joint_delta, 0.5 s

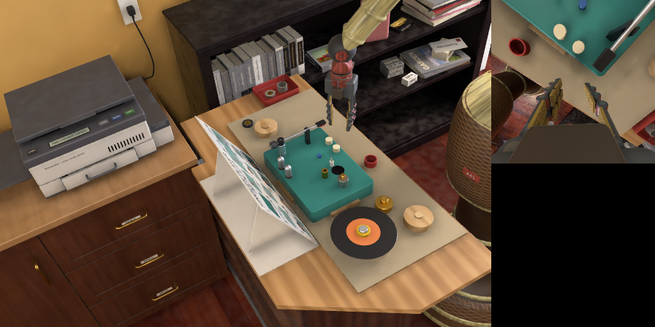R joints 44 12 36 96 -1 35 -75, 412 -365 87, 1 -2 -100, 52 -85 2, 48. Torso joints 269. Camera 1277 581 1207, -33 -63 -71, -81 57 -13

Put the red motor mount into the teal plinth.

R387431529588505456490500
